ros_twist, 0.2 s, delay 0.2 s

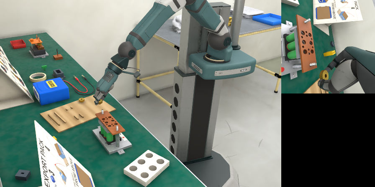R 228 -650 138, -30 -29 -91, 69 -72 0, 12, tips 16 28 124, 15 65 125, 7 45 63. Base. Camera 1331 -845 776, -83 28 -48, 32 95 1

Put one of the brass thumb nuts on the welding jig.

twist: {linear: {x: 0.215, y: 0.045, z: 0.002}, angular: {x: 0.00, y: 0.01, z: 0.33}}
gripper: {position: 0.000}
thumb: {thumb_x: 0.000, thumb_y: 0.000, thumb_z: 0.000}
index: {index_x: 0.000, index_y: 0.000, index_z: 0.000}
middle: {middle_x: 0.000, middle_y: 0.000, middle_z: 0.000}
cmd_vel: {linear: {x: 0.000, y: 0.000}, angular: {z: 0.00}}
